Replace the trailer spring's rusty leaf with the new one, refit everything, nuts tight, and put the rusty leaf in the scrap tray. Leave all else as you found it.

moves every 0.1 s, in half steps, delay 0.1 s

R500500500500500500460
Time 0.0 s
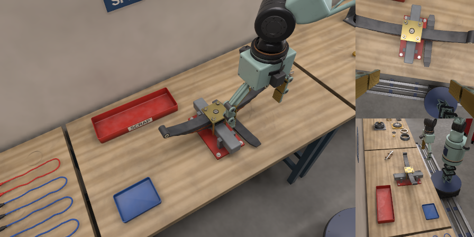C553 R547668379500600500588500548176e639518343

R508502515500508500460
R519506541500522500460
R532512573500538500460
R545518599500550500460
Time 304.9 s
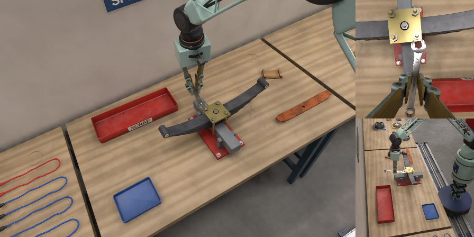C553 R500699440500600500404500473016e562549364

R503498492500498500500
R497500494
R493500495498494500500
R489500492498488500500
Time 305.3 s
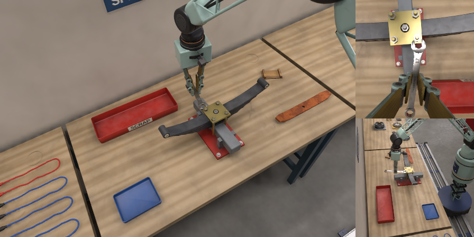C553 R499699439500600500404500470016e562549364

R489498490500486500500
R491498491500488500500
R495500489500488500500
R497500490498490502500
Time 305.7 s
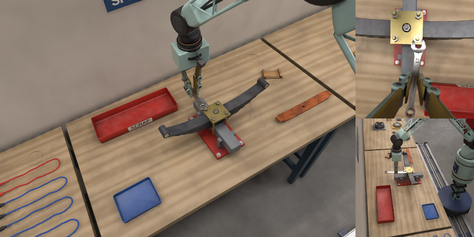C553 R497699437501600501408501460016e561548362

hold
hold
hold
R503500492500496500500
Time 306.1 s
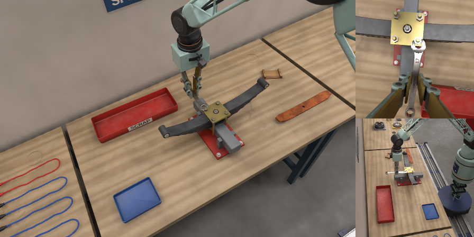C553 R498699436500600500409500458016e561548362

R504500486500492500500
R506498489
R507498495500502500500
R514498504498516500500
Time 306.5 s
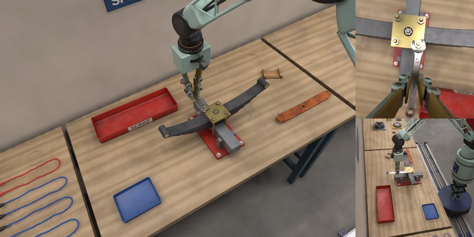C553 R499699434500600500410500456016e562546361

R523498511498530500500
R533498513500542498500
R537498511500548498500
R541498510501550496500
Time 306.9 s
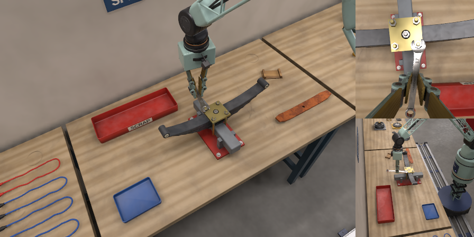C553 R504699436498600500402498482016e566545362

R544498506499552496500
R546498500499556496500
R549498497499558496500
R548498490497558495500
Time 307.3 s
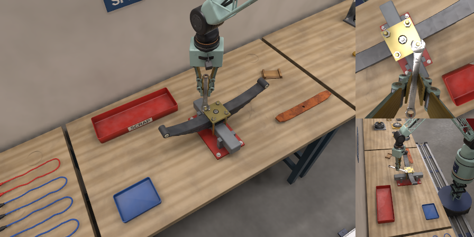C553 R514699437498600501403497522016e571541362

R544498488497554495500
R541498483495552495500
R539498481495550495500
R535498481495546495500
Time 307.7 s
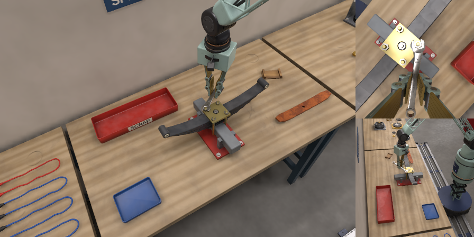C553 R522699434498600502417497556016e576537360

R529498480495540495500
R518498486494526497500
hold
hold
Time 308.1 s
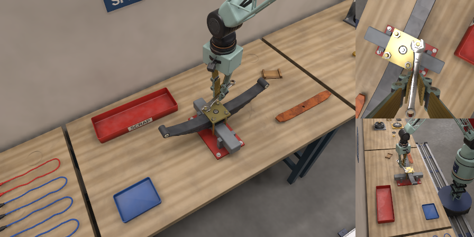C553 R525699431499600501429498570016e577536359

R504498499
hold
R502498502498498500500
R499498506498492498500
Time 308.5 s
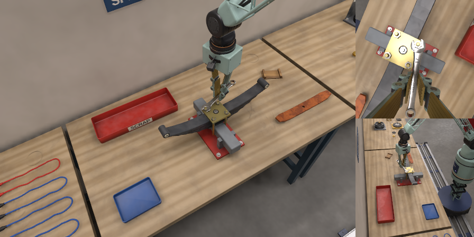C553 R525699431500600500428499570016e577536359

R499498508
R503498510500496500500
R508500515
R509496519
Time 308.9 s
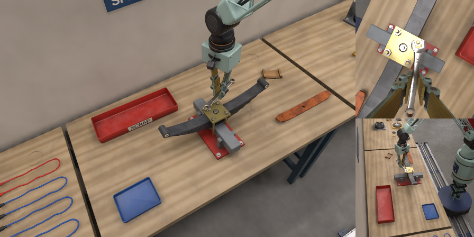C553 R526699434500600500426500568016e577537361

R509484519
R507468519500496500500
R490460515502482500500
R466462514502464500500
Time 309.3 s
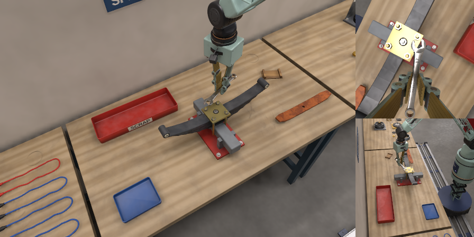C553 R526693438499600500422500563016e579536361

R440478514500444498500
R423494518500428498500
R417504519500420500500
R421508517502422502500
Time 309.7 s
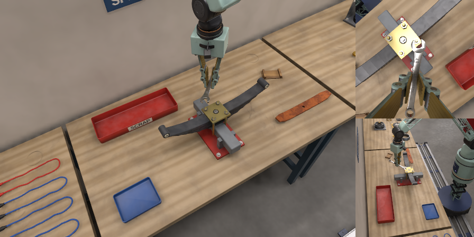C553 R511691441502600499402502518016e570542362

R442526514501442504500
R465544507501466504500
R490542501501486504500
R503524492
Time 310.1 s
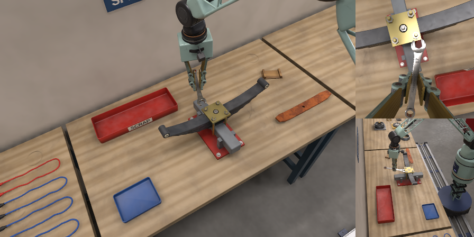C553 R503698443501600499401501487016e564549366

R505508493
R503502496
hold
hold
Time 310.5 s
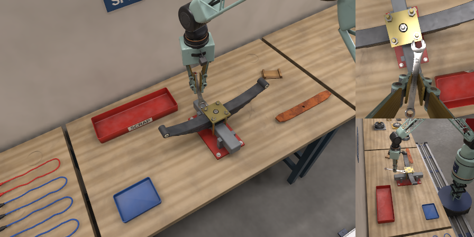C553 R503699442500600500401500488016e565548365

R503500496
R503500492500498500500
R501498492
R497498495
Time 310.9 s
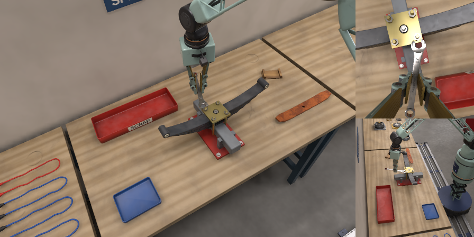C553 R504699441500600500401500487016e565547365

R491500495498494500500
R487500494498488500500
R487498492500486500500
R489498492500488500500
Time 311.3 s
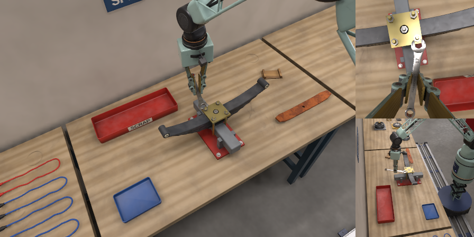C553 R502699440501600500402501478016e563548364

R493500491500490502500
R497500492498492502500
hold
R500498498
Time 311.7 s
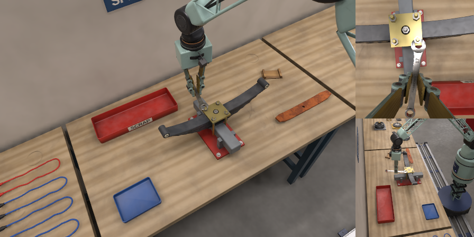C553 R501699438500600500404500472016e563548363

R500500500500500500500
hold
R500500498
R501500492500496500500
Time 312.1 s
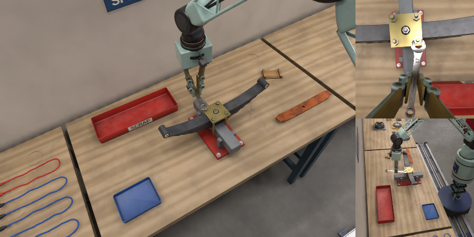C553 R501699438500600500404500472016e563548363

R504500486500494500500
R504498488
R507498495500502500500
R516498502500518500500
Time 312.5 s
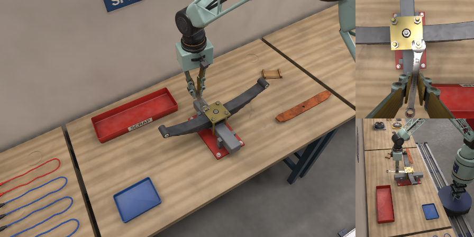C553 R502699436500600500405500470016e563546362

R527500508498534500500
R539498507500548500500
R548498506500558498500
R552498501498562498500
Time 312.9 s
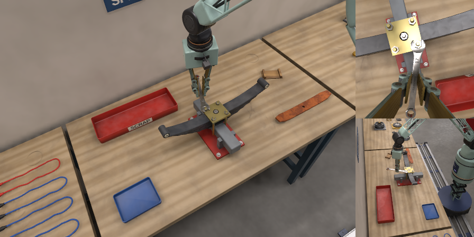C553 R508699437498600501400498500017e568544362

R551498497497560495500
R545498492499554496500
R540498491499546494500
R527498494497530494500
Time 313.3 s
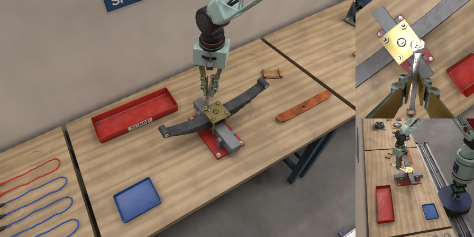C553 R517699436498600502407497536017e573540361

hold
hold
hold
R515498496498516500500
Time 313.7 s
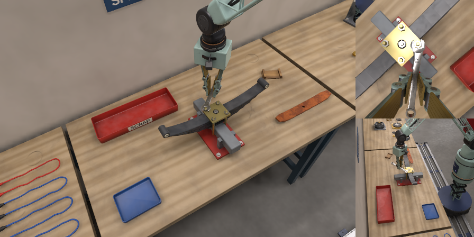C553 R518699436500600501408500540016e573540361

R521498493498524500500
R519498493498520500500
hold
hold
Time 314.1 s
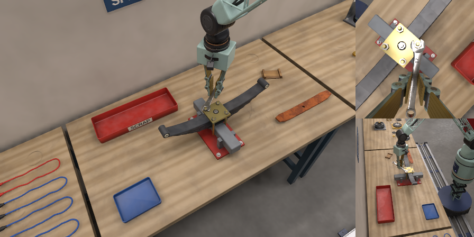C553 R520699435499600501413498549016e574539361

R506498499
R506498499498506498500
R513498494498516498500
R519498491498524498500
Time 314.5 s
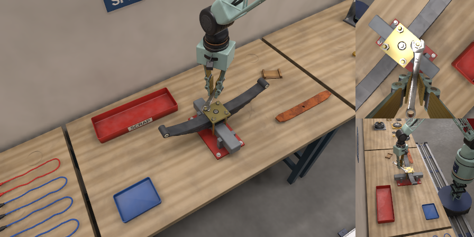C553 R520699434500600500414499551016e574539361

R517498492498520498500
R511498495498510498500
hold
hold
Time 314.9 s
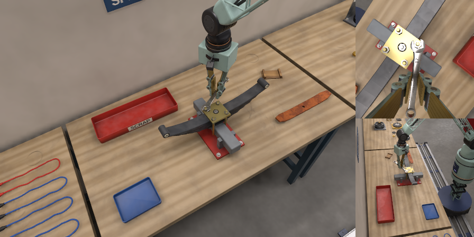C553 R522699434499600500418499557016e575538360

R513498492498516498500
R520498489498524498500
R517498490498520500500
hold
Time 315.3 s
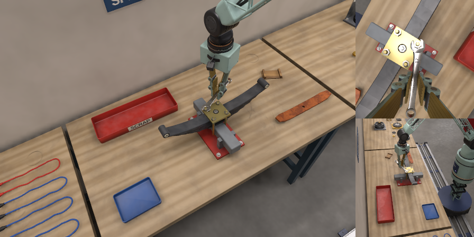C553 R524699432499600501423498564017e576536360

hold
hold
R511500491498514498500
R516500488498522498500
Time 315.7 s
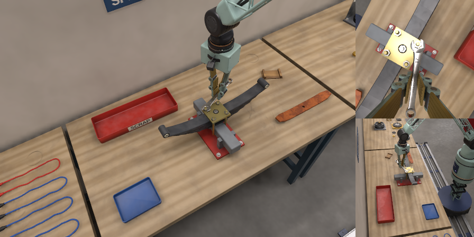C553 R524699432499600500425499566016e576536359

R515500490498518498500
R509500493498510498500
hold
hold
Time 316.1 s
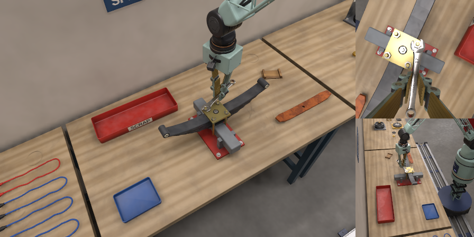C553 R525699431499600501429499571017e577536359

R502500500498498498500
R499500506498492498500
R499500508498492498500
R503498510
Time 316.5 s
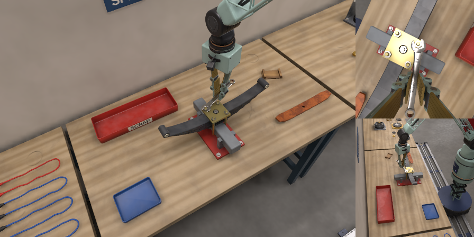C553 R525699432500600499426501568016e576537360

R508498515
R511498520
R511486520
R505468519500496500500
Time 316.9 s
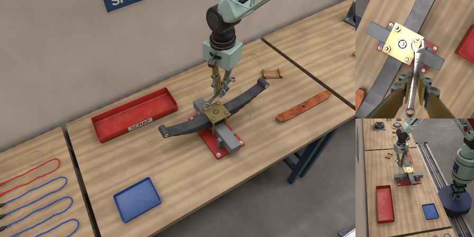C553 R527698436500600499426501567016e578537362

R488458515502482500500
R464462513502464500500
R440478514500442498500
R425492518500426500500
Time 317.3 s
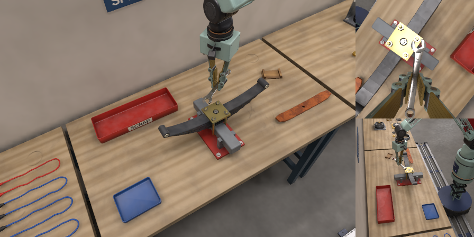C553 R520690439500600500411501546016e576538361

R417504519500420500500
R421510517502424502500
R440528514501444504500
R467544508501466504500
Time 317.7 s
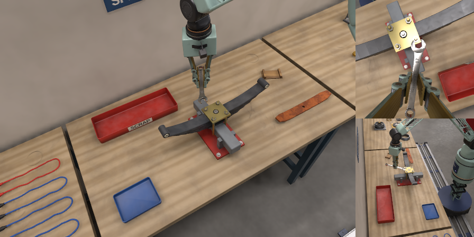C553 R504693442502600499400502494016e565547364

R490540501501484504500
R503524492
R505510493
hold
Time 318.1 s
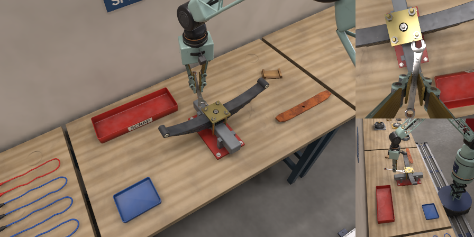C553 R503699442500600500401500487016e564549365

hold
hold
R503498496
R503496492500498500500
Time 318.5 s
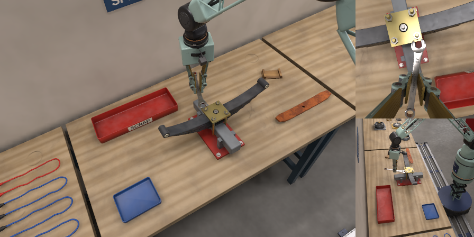C553 R504699442500600500401500487016e564548365

R499496492
R495496493500498500500
R491500495500494500500
R489498494500488500500
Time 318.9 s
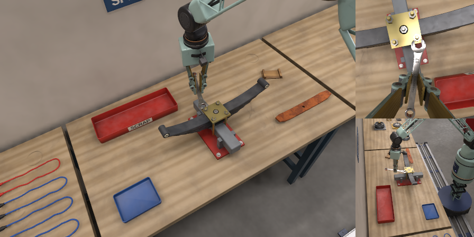C553 R503699440500600500401500484016e564548364

R487500492498486500500
R489500490498488500500
R493500491498490502500
R497498492500492502500
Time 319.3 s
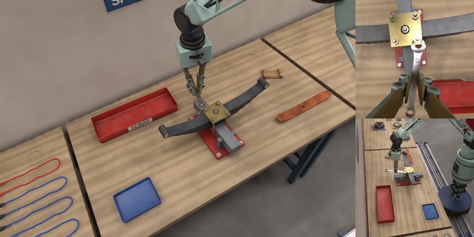C553 R501699439501600500404501473016e563548363

R499498494500496502500
hold
R500500500
hold
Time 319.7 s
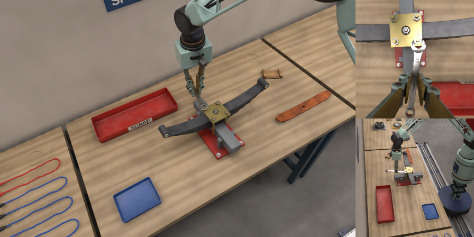C553 R500699438500600500404500471016e563547363

R500500500500500500500
R501498492500496500500
R504498486500494500500
R506498489
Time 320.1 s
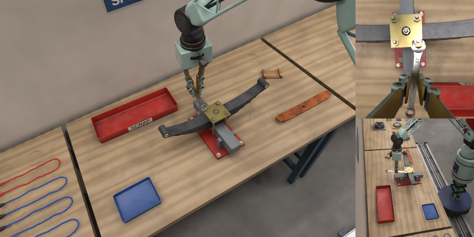C553 R501699436500600500405500468016e563547362

R507500495500502500500
R514500502498516500500
R521498507498528500500
R519498507500522500500
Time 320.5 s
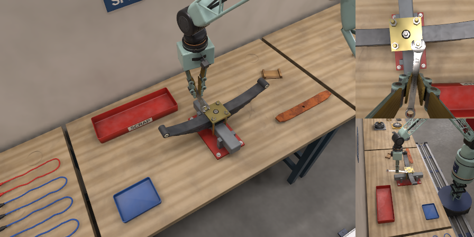C553 R503699436499600500403499476017e565546362

R512498504500514498500
hold
R506498503
R508498503
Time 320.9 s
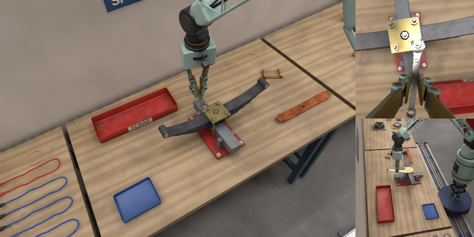C553 R504699436499600500402499479017e565545362

R516498504500516498500
R522498505500524498500
R520498505500520498500
hold
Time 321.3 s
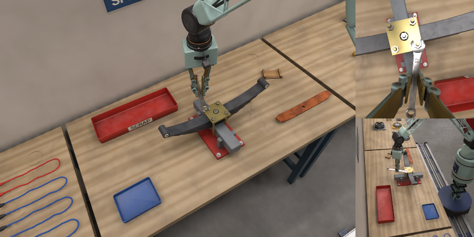C553 R506699437498600500401498488017e567545363

hold
R518498504501518496500
R524498503498526498500
R526498504498522498500
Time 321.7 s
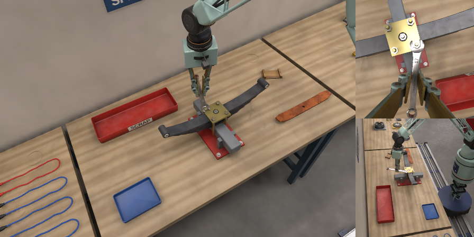C553 R506699437499600500400499495019e567544362

hold
hold
R506498503501488496500
R494500503501472494500
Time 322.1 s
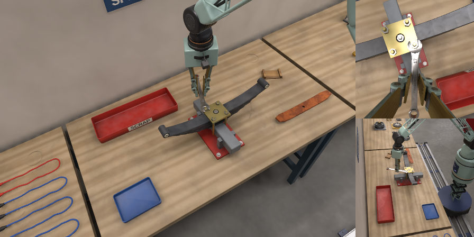C553 R506699437498600499400498493018e567545363

R491500505501480496500
R494498511
R496498518
R493496521
